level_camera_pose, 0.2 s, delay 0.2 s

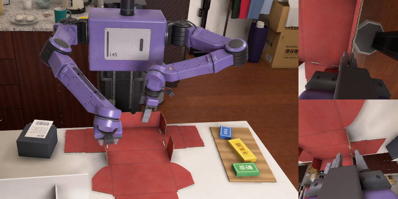R -96 779 1006, -3 85 52, -99 5 -14, 42. L 40 827 1236, -17 98 -3, -16 1 99, 7. Base. Camera 873, 4 51 86, 100 -7 0
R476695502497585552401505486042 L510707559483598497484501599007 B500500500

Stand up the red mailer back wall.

R476707499491582557401500484024 L510707559483598497484500599000
